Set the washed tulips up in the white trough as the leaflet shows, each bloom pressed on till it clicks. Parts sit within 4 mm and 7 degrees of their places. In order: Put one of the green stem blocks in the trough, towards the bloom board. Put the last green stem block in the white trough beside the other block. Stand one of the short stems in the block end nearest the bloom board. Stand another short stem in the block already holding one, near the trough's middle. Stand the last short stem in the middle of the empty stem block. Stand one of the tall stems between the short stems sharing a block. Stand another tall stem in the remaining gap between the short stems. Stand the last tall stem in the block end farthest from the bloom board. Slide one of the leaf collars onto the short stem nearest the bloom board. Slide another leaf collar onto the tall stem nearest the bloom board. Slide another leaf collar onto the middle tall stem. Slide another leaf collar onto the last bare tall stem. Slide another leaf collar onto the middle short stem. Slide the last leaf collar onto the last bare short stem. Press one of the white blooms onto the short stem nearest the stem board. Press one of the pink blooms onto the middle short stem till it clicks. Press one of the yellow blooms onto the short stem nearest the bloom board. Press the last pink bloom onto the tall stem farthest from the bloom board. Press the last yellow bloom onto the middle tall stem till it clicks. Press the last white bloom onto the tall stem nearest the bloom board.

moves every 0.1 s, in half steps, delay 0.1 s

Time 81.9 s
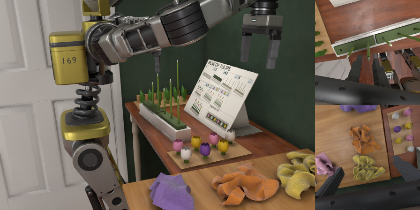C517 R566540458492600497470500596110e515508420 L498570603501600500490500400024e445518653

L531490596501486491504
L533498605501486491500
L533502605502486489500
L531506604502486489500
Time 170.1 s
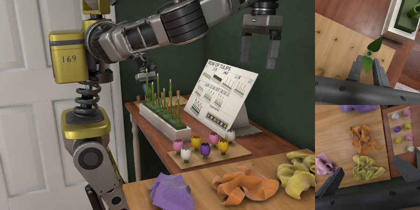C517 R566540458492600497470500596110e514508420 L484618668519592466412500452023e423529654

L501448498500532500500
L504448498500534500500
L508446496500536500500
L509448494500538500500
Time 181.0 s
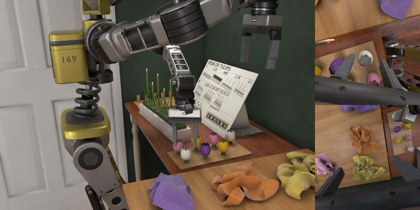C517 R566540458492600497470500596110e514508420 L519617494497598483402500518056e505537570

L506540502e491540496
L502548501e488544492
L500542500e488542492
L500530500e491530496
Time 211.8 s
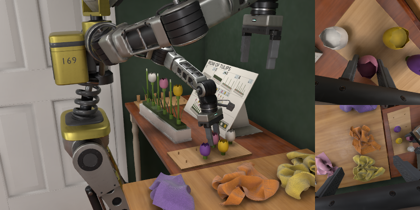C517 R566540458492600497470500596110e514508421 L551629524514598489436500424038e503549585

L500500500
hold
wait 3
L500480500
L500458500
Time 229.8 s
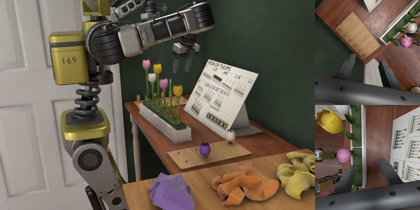C517 R525572586481595525583502555056e533510500 L492540668507600495440500420052e427519654

R573554439494528498500
R570554436494528498500
R567556434495528497500
R565556433495528497500
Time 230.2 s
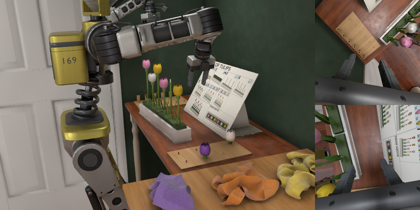C517 R541584572487596525593503536056e537514489 L492540668507600495440500420052e427519654

R561556432494528498500
R559556431494528498500
R558558429494528498500e503512463
R554558425494528498500e502512465
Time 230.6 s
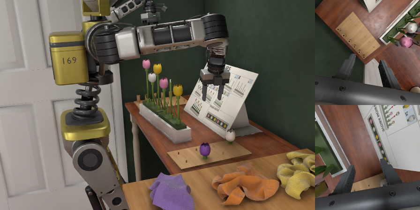C517 R555596557494597523599503514056e539518479 L492540668507600495440500420052e427519654

R549558425493528495500e502518462
R542558424495528497500
R533556430495526497500
R518544445496520499500
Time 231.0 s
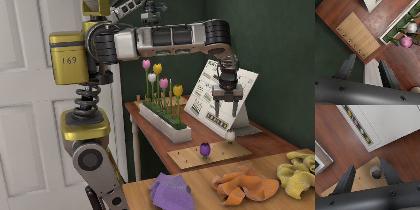C517 R565609540500598520600501493056e540522471 L493540668507600495440500420052e427519654

R506530463498512499500
R501514481498506499500
R499504494
hold
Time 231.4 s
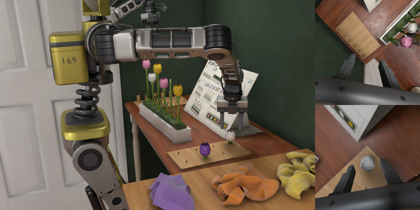C517 R568617531503598517598500482056e539525466 L492540668507600495440500420052e427519654

hold
hold
R500512500
R499526502
R499542502
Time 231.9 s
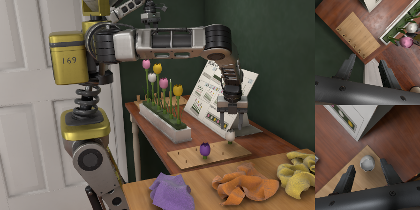C517 R568618531503598517598500482056e540525467 L492540668507600495440500420052e427519654

R500548500
R500542500
R500528500
R500514500
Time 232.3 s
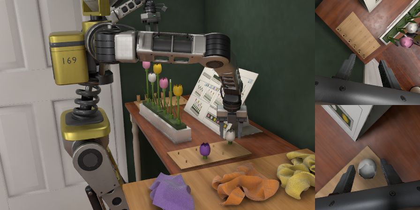C517 R568627532503599517598500482056e539532469 L493540668507600495440500420052e427519654

hold
hold
R500498500500500500460
R500498500500500500460
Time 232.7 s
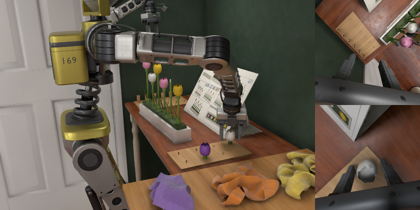C517 R568629532503599517598500482056e539533470 L492540668507600495440500420052e427519654

R500500500500500500460
R500500500500500500490
R500500500500500500490
R500500500500500500490
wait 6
R500482500
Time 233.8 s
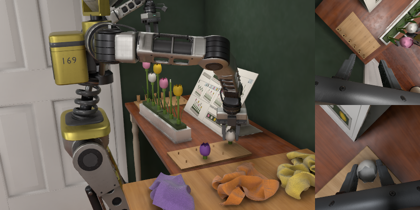C517 R568629532503599517598500482038e539533470 L492540668507600495440500420052e427519654

R501460503
R501438513
R500422524500498500500e502450504 Le498500499
R487418540
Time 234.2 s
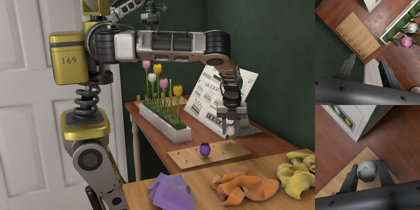C517 R568621533503598517598500482038e540528468 L492540668507600495440500420052e427519654

R468422551500498500500
R454428556500498500500
R447432553
R437436549499498502500
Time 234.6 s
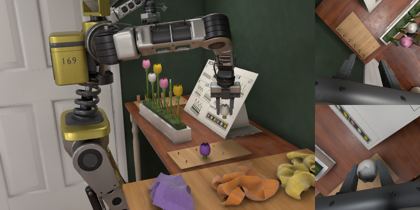C517 R562603543503598517599499484038e539517472 L492540668507600495440500420052e427519654

R434438547
R431440545500496500500
R429442541
R425444536e484452528
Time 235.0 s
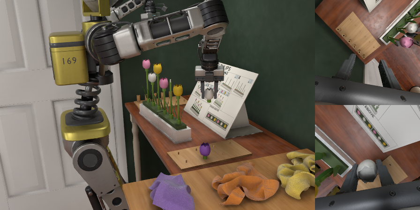C517 R547589553503599517599500485038e538507478 L492540668507600495440500420052e427519654

R423444535500498500500
R420446532
R418450528501498503500
R420454525501498503500
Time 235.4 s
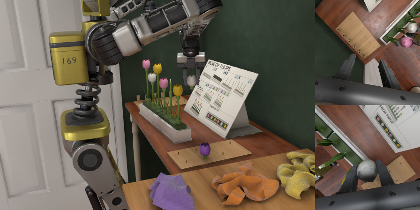C517 R530577561503599517599499487038e534497485 L492540668507600495440500420052e427519654

R423458520
R439470512500498500500
R461482505
R482492502
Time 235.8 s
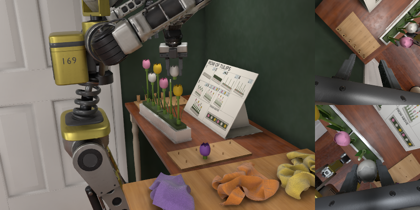C517 R514568565503598517599500488038e529490490 L492540668507600495440500420052e427519654

R494498501
hold
hold
hold
R499502512
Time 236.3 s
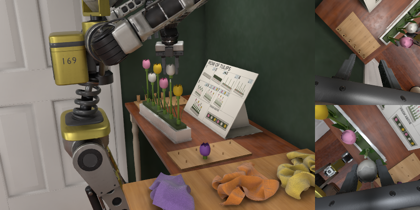C517 R511567566502598517599500488038e529489490 L492540668507600495440500420052e427519654

R497506522
R498510521
R499514512
R499514504
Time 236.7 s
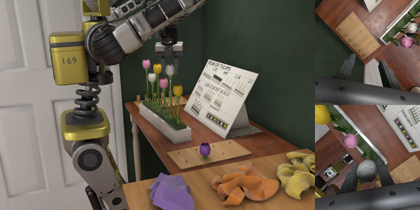C517 R511568569502599517599500488038e528491494 L492540668507600495440500420052e427519654

R499514502
hold
hold
R501500498
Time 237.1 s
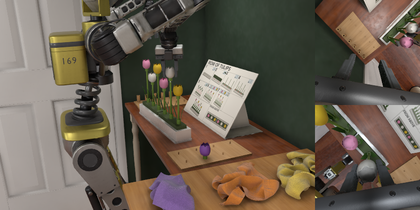C517 R511571570502598517599500488038e528492495 L492540668507600495440500420052e427519654

hold
R500502500
R500508500
R500514500
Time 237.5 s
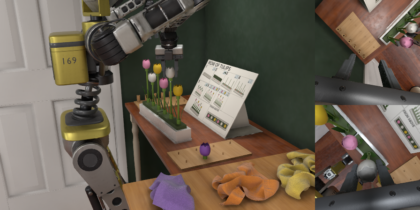C517 R511571570502598517599500488038e529492495 L492540668507600495440500420052e427519654

R500518500
R498520499
R499520497
hold
